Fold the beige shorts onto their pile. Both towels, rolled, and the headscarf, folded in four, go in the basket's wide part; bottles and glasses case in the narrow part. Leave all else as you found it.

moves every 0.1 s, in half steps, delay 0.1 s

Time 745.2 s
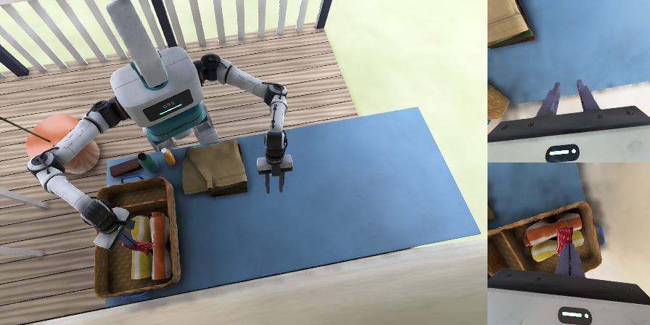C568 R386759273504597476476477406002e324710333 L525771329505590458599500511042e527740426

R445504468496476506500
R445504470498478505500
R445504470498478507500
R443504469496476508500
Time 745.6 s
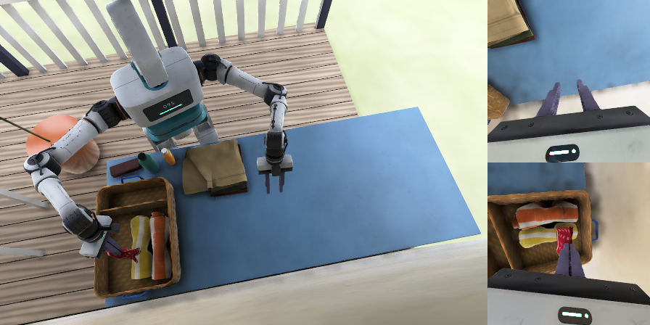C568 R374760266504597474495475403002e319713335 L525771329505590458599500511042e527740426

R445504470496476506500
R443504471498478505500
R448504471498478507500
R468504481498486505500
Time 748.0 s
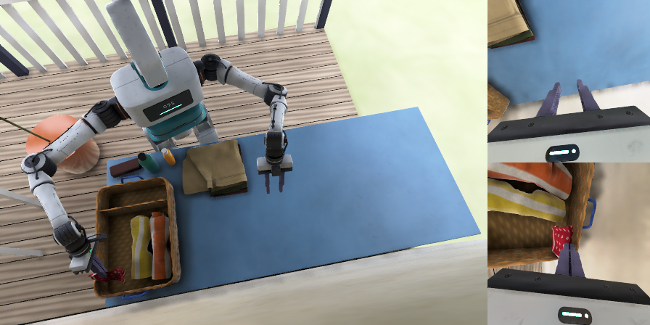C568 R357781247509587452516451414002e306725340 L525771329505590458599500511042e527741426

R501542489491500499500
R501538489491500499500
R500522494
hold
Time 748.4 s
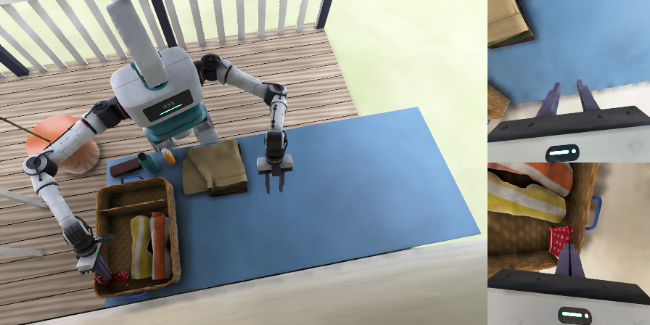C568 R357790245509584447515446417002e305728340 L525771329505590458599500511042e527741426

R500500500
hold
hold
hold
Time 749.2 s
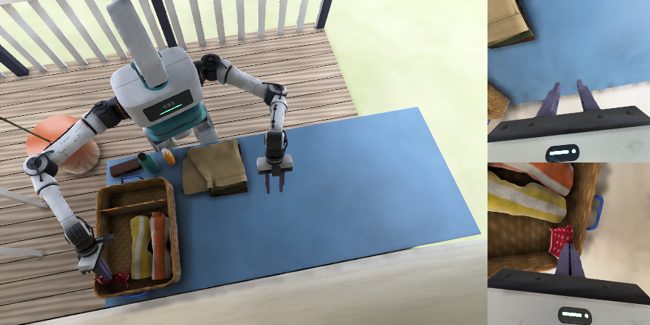C568 R357790245510584447515446417002e305728340 L525771329505590458599500511042e527741426

hold
R503506503497500499500
R505514509
R504518511497500499500
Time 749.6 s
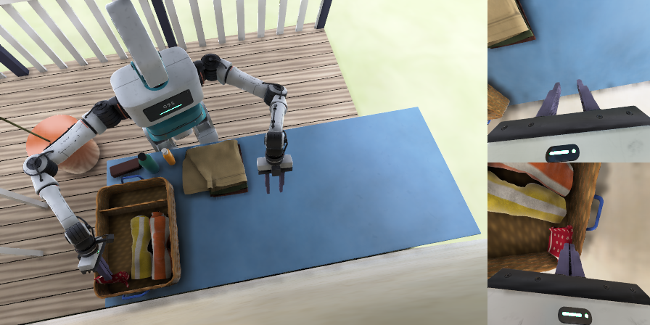C568 R358791245510584446515445418002e304728341 L525771329505590458599500511042e527741426

R504518511
R501516516498500501500
R499512522498500501500
R496512525
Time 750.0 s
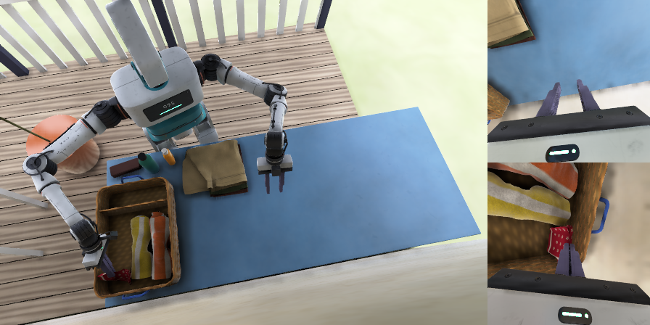C568 R358794249510583445515444419002e302730343 L525771329505591458599500511042e527741426

R496512525
R496512527497500499500
R498512524
R499508515
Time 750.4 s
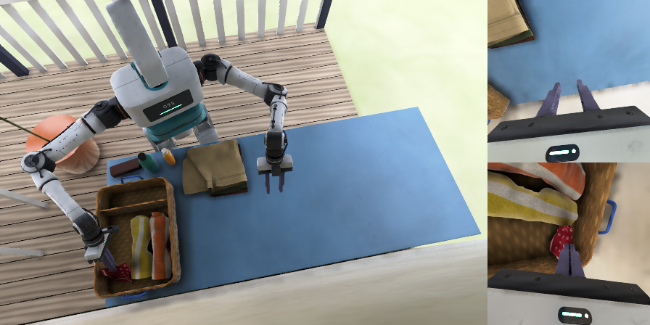C568 R357797254510582443514442420002e298731346 L525771329505590458599500511042e527741426

hold
hold
hold
hold
R497496510
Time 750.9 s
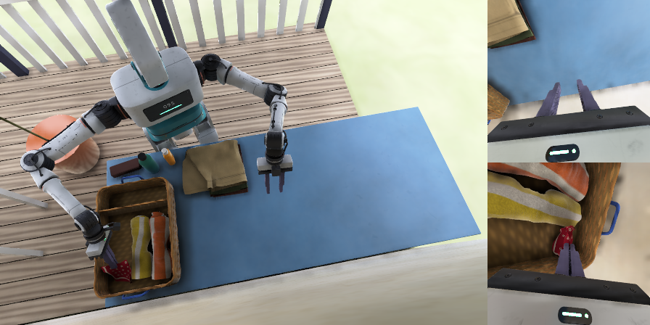C568 R357797256510582443515443419002e298731346 L525771329505590458599500511042e527741426

R496492520503500501500
R496492525
R496492525504500501500
R495492523
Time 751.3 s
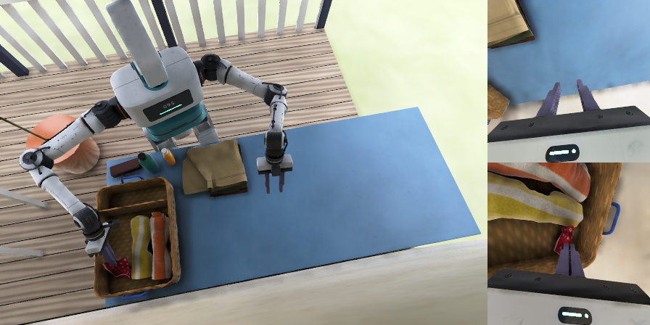C568 R356796260510583445515444419002e295732349 L525771329505590458599500511042e527741426

R496492525504500501500
R495498529504500501500
R494504532504500501500
R494508532504500501500
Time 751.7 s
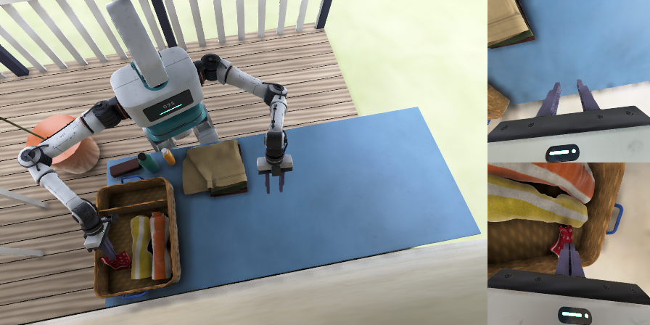C568 R355795266510584447515446417002e293732352 L525771329505590458599500511042e527741426

R494510532504500501500
R498506520
hold
R500500500
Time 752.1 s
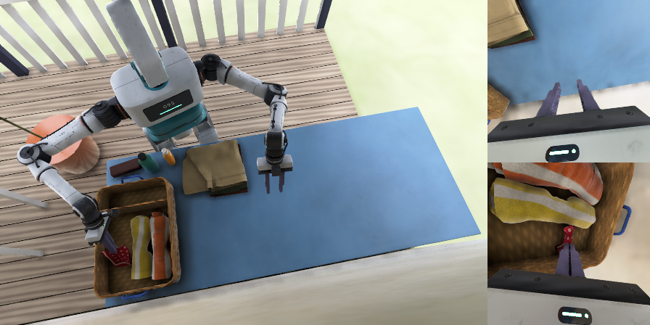C568 R354796271509586449515448416002e291733354 L525771329505590458599500511042e527741426

hold
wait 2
R498502513503500501500
R495504527505500502500
R493504534507500502500
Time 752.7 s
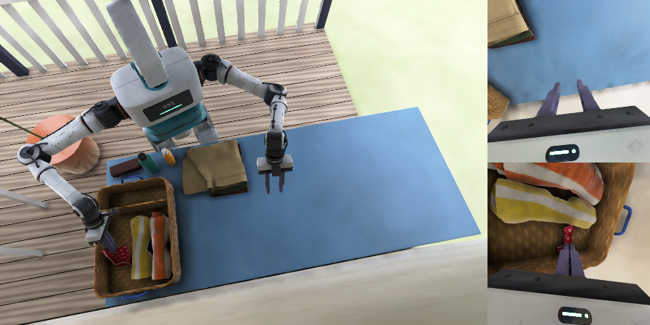C568 R354797273509586450515449415002e290733355 L525771329505591458599500511042e527741426

R493504534506500500500
R493504534506500500500
R494504532507500502500
R495508527507500502500
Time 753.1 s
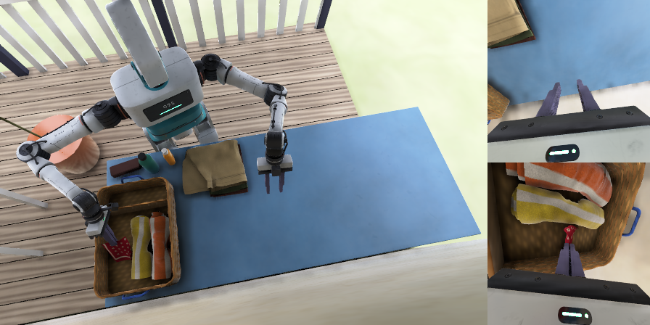C568 R352797281508589454516453413002e288734358 L525771329505590458599500511042e527741426

R496514525507500502500
R495516523507500502500
R495516523506500500500
R495516523506500500500
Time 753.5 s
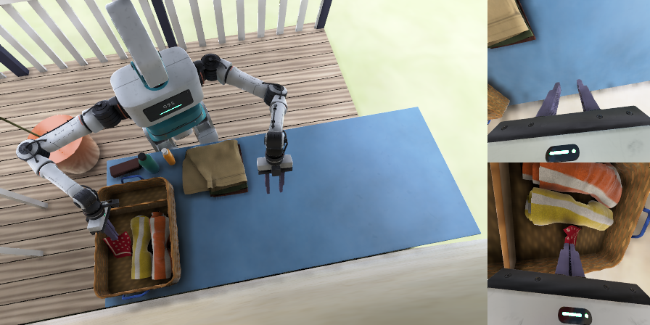C568 R351800286507591459516458411002e287735360 L525771329505590458599500511042e527741426

R494514521
R496508512503500501500
hold
R502500499
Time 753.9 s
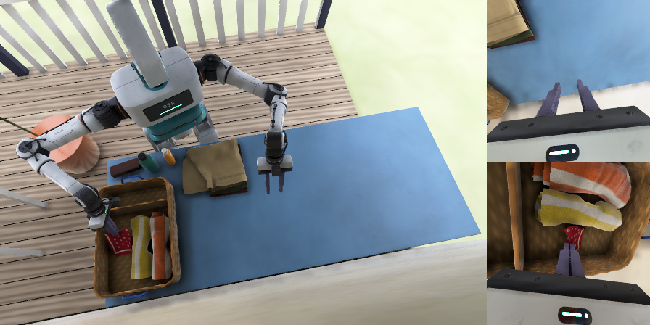C568 R350803289507592461516460410002e286735361 L525771329505590458599500511042e527741426

R502500499
hold
hold
R498512507503500501500
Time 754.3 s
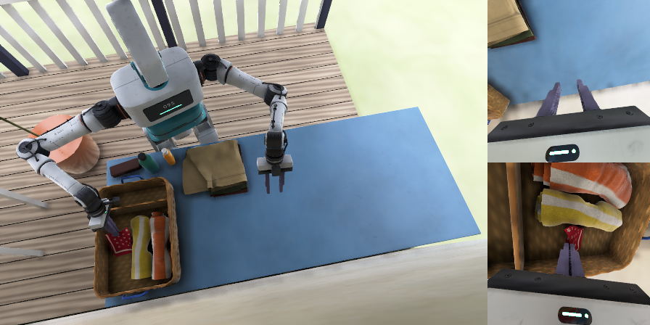C568 R351803289507592461516461410002e286735361 L525771329505590458599500511042e527741426

R497524516504500501500
R496528518504498501500
R493528517504500501500
R496528514504500501500
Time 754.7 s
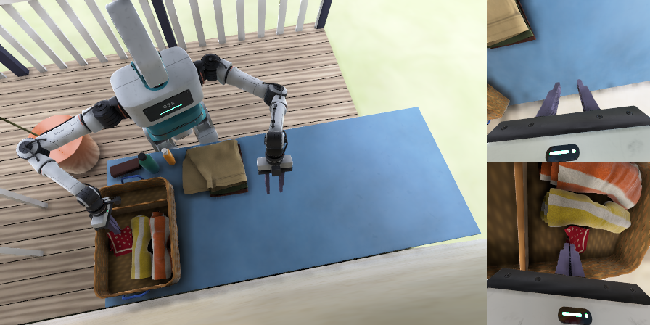C568 R349808293506593464517464408002e285735362 L525771329505590458599500511042e527741426

R498530511
R497530510
R498528507502500499500
R499518504
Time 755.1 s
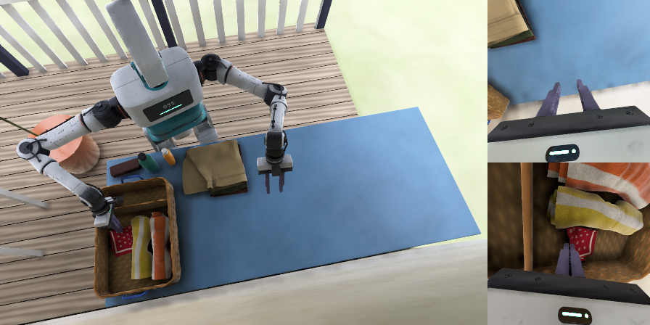C568 R349815295506594466517465408002e285736362 L525771329505590458599500511042e527741426

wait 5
R500500500500500500524
hold
hold
hold
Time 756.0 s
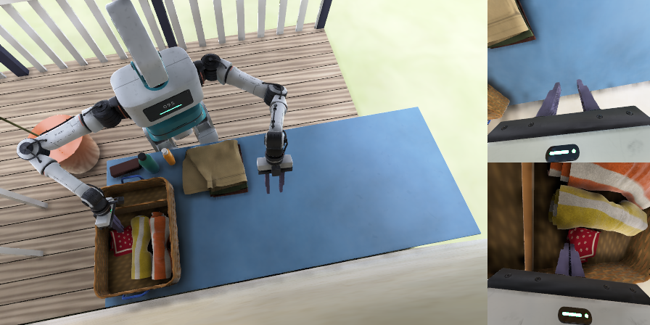C568 R349815295506594466517465408002e286736361 L525771329505590458599500511042e527741426

hold
hold
hold
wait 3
R496496508507500502500
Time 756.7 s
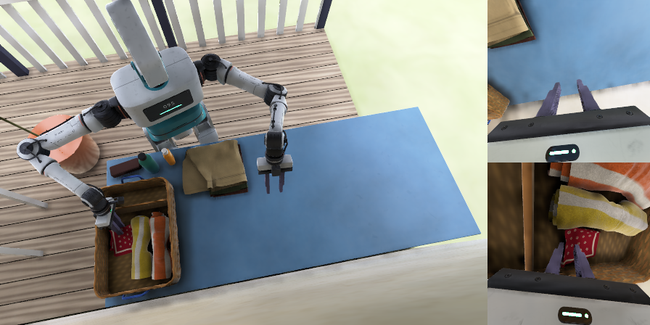C568 R349815295506594466517465408026e286736361 L525771329505590458599500511042e527741426

R494494515514500504500
R495492516516500503500
R497490516516500503500
R500480513511500502500
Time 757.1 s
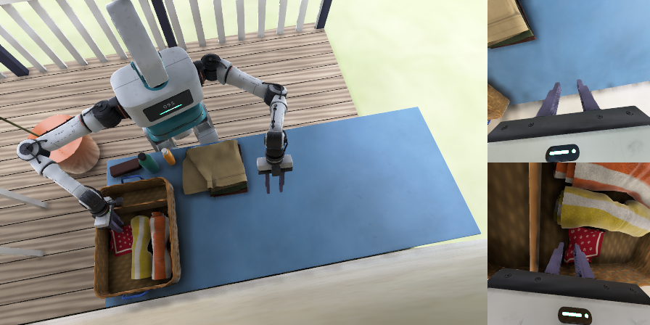C568 R348814299504597477517476404026e287735360 L525771329505590458599500511042e527741426

R500470506
R499466504503500501500
R501466504504500501500
R503466503
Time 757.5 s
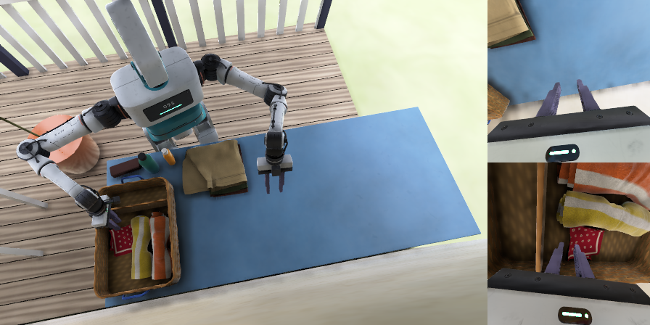C568 R348807300503598480518480404026e287735360 L525771329505590458599500511042e527741426

R501466504503500501500
R501460502
R502456499500500500500
R503456497497500499500
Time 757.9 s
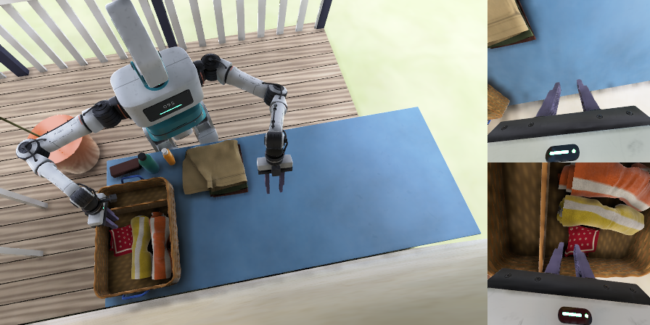C568 R348798300503598481518481404026e287734359 L525771329505590458599500511042e527741426

R503456497
R503456497
R503456497498500501500
R504456499
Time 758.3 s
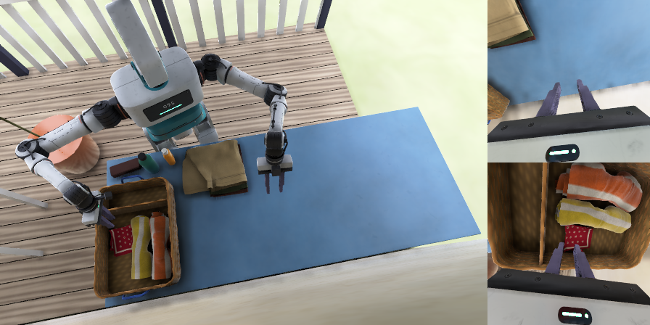C568 R349788300504598479518479404026e287733359 L525771329505591458599500511042e527741426

R502458499498500501500
R501474497
hold
R500500500
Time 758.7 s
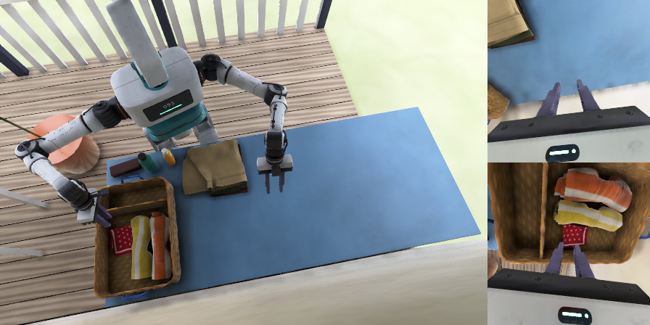C568 R349782299503598478518478404026e288732358 L525771329505590458599500511042e527741426

hold
B499500500
B493500500
B481500500
B466500500
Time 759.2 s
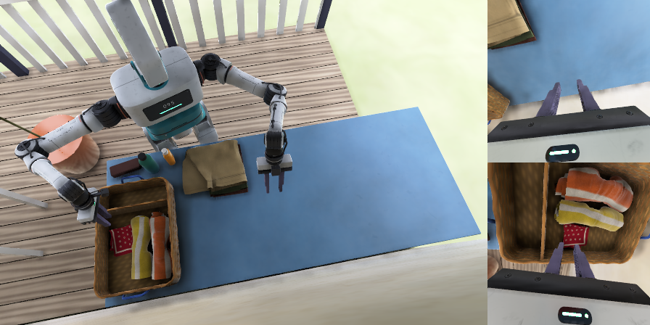C568 R348783302503598479518478404026e286732361 L523771332505591458599500511042e525741429

B454500500
B446500500
B441500500
B439500501
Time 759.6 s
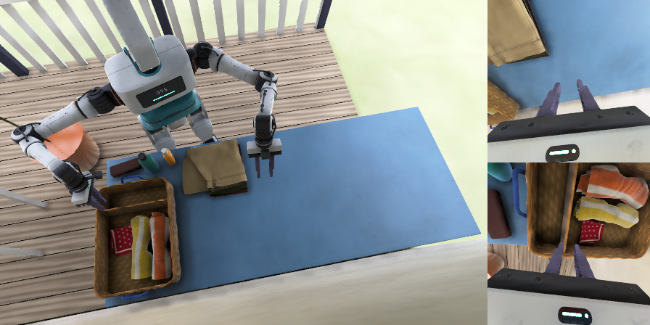C568 R337782322503598479518478404026e275732381 L512771352505591458599500511042e514741449

B441500501
B447500500
B457500500
B468500500
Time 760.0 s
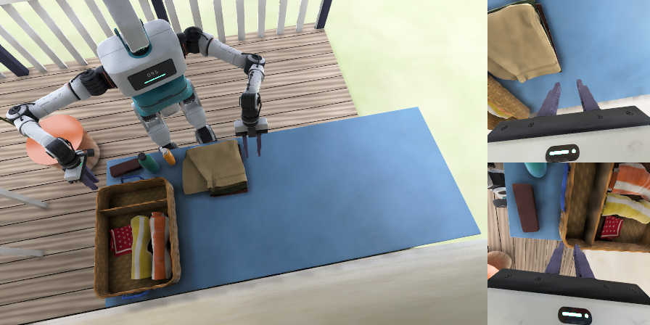C568 R325782343504598478518478404026e264732401 L500771374505590457599500511042e503741470

B481500500
hold
hold
R514510523508496497540 B500500500
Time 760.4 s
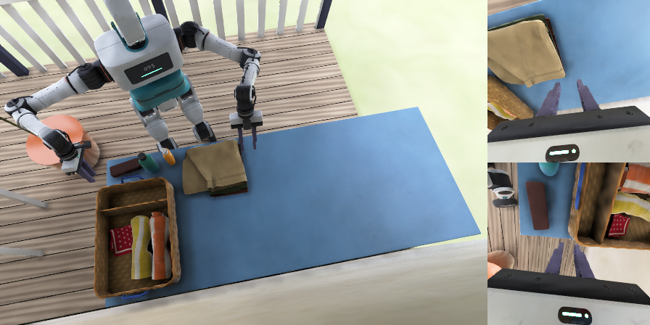C568 R323782347504598478518478404026e262732406 L498771377505590458599500511042e500741474

R526516550513492495540
R528518562514490493540
R529520560514490493540
R530520557517490494540
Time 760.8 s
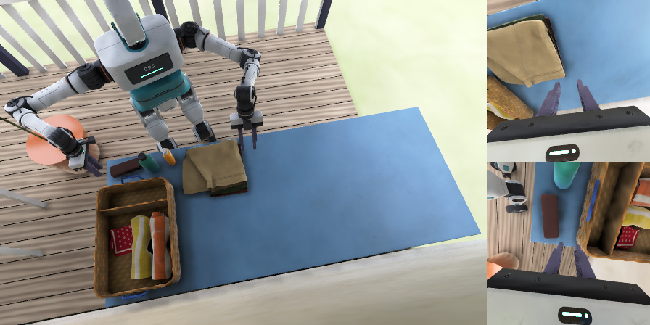C568 R329786360509599489524487404051e261733407 L498771378505590458599500511042e500741475

R528520556517490494528
R524532545513490494500
R521546531509492495500
R519552525509492495500
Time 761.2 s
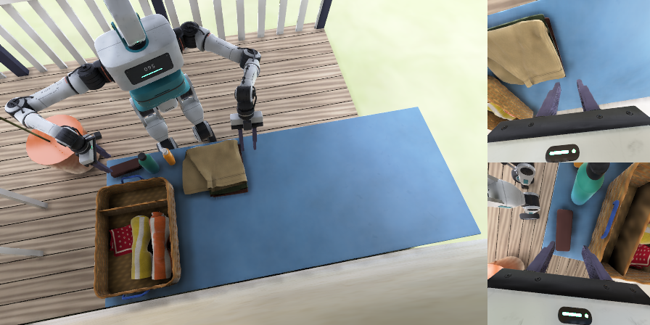C568 R334793370513599499530495405079e260734407 L498771378505590458599500511042e500741475

R519552523508492497500
R519552523508494497500
R518548521507494496500
R511528513
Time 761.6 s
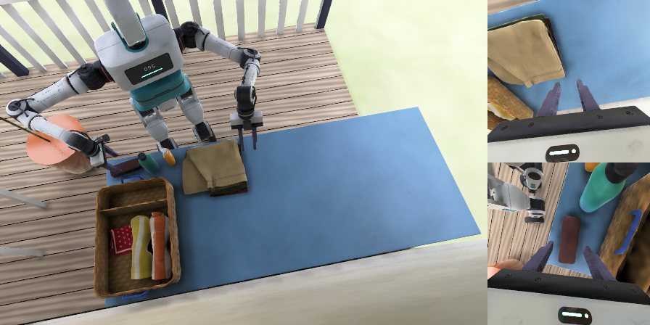C568 R338805375515599506535500406079e261734406 L498771378505591458599500511042e500741475

hold
R500500500
hold
R500502500
R501512497
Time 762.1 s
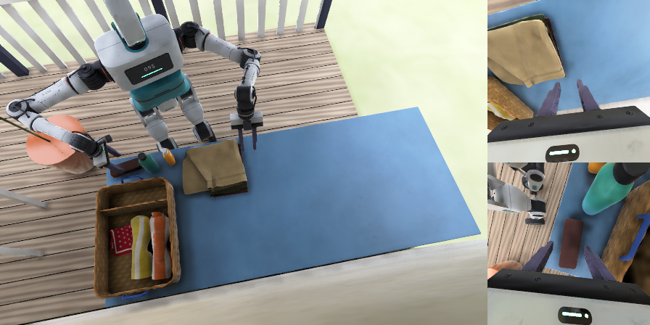C568 R339806375516599506536500407079e261735406 L498771378505590458599500511042e500741475

R502522495
R504528492
R504528492
R501530496
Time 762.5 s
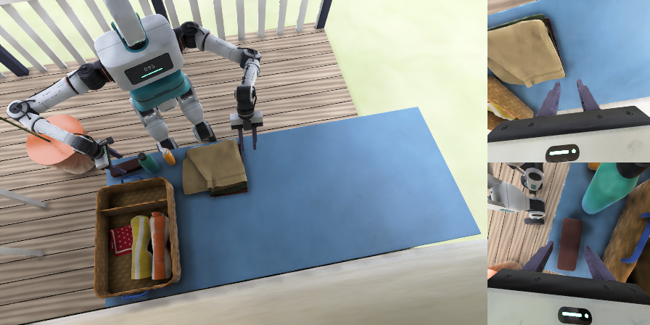C568 R339811374516599506536500407079e263735404 L498771378505590458599500511042e500741475

R499532498
R500534500
R500532500
R501520502
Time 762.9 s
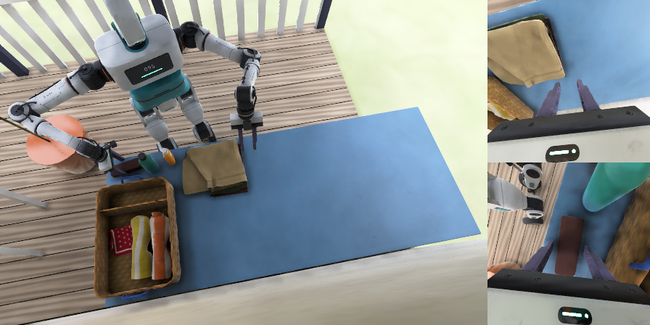C568 R339818374516599506536500407079e263736403 L498771378505590458599500511042e500741475

R500506500
hold
hold
R500500500500500500495
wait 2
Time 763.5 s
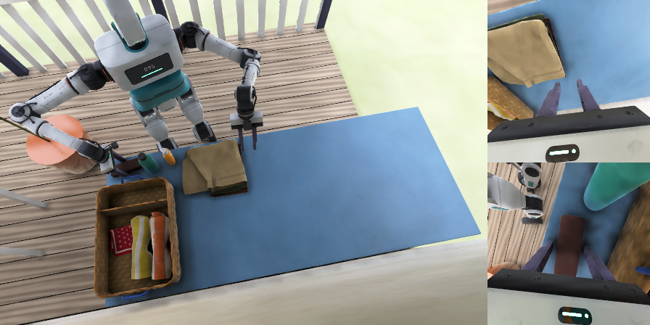C568 R339820374516599506536500407079e263736403 L498771378505590458599500511042e500741475

hold
R500500500500500500495
hold
R500500500500500500495
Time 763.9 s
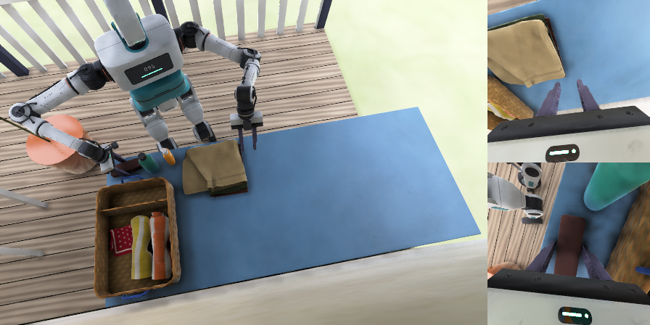C568 R339820374516599506536500407069e263736403 L498771378505590458599500511042e500741475

hold
R500500500500500500495
hold
R500500500500500500495
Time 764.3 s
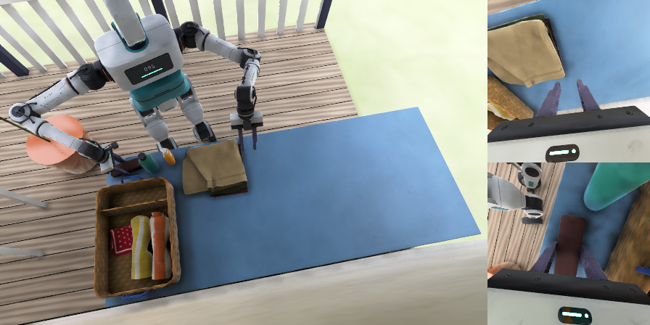C568 R339820374516599506536500407059e263736403 L498771378505590458599500511042e500741475

hold
R500500500500500500495
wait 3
R499470498500502500500
R497440497
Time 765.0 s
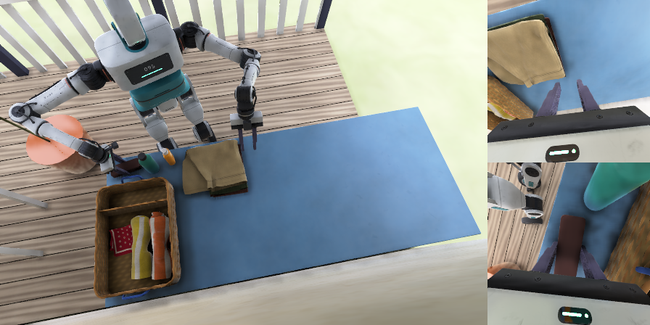C568 R339819374516599506535500406056e263736403 L498771378505591458599500511042e500741475

R497430497502502499500
R499430496502504499500
R498430488500504500500
R498428482500504500500
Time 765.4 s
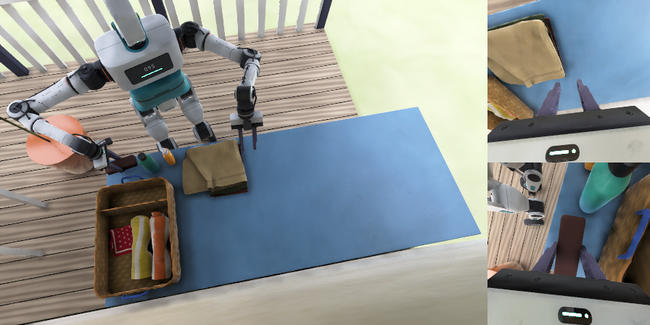C568 R339804373517598506533500406056e262734405 L498771378505590458599500511042e500741475

R499426479500504500500
R500430477501504502500
R505446465501506502500e518484477
R508462451500506500500e524482473
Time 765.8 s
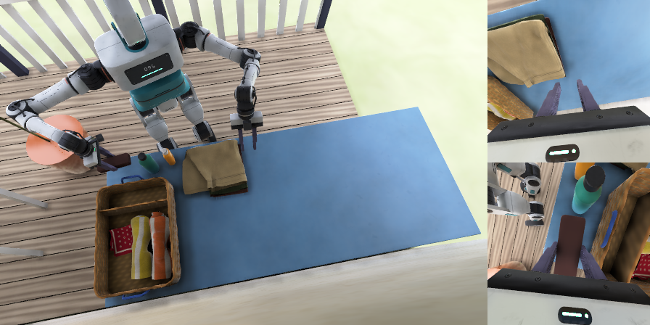C568 R339788368516599506530500405056e265732401 L498771378505590458599500511042e500740475

R511468446500506500500e526484472
R512472443500508500500
R513482434498508501500
R513496426498506501500
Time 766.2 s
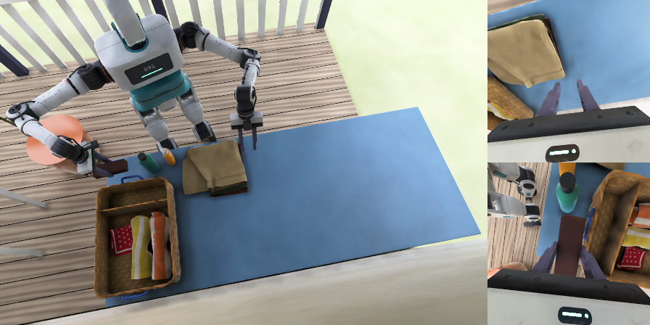C568 R341781355517598505525501403056e271729394 L498771378505590458599500511042e500741475

R513504421497506499500
R515508425497506499500
R513516439498506501500
R511524452
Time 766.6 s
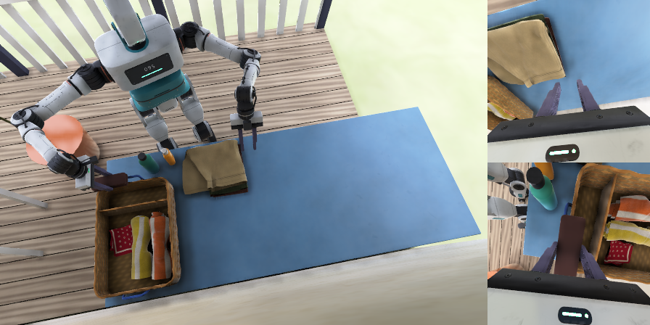C568 R344783339517598504520501402056e280728387 L498771378505590458599500511042e500741475

R509530457498502501500
R506528462
R505518477
R502506493
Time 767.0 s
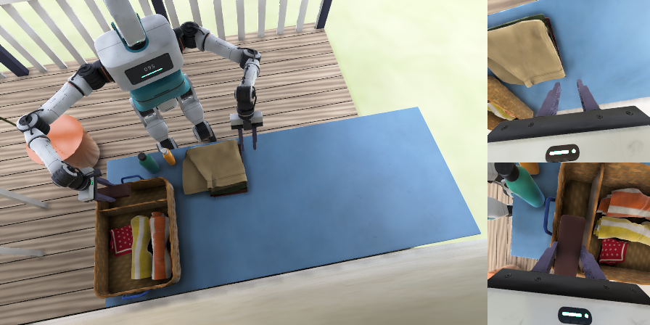C568 R346789330517599504519501402056e285729384 L498771378505591458599500511042e500741475

hold
R498498501500502500500
R500500500
hold
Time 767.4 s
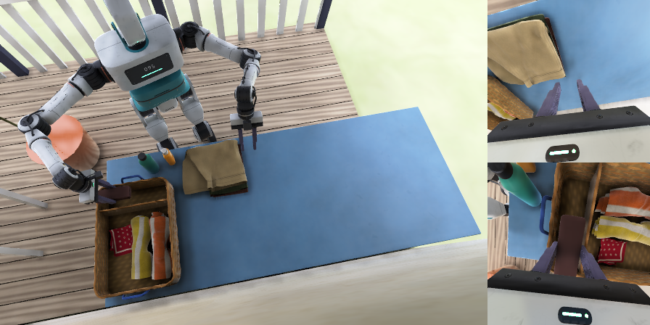C568 R346789330517599503518500402056e285729384 L498771378505590458599500511042e500741475

R501502502
R503516501e500500500
R502532499e500502500
R502538499
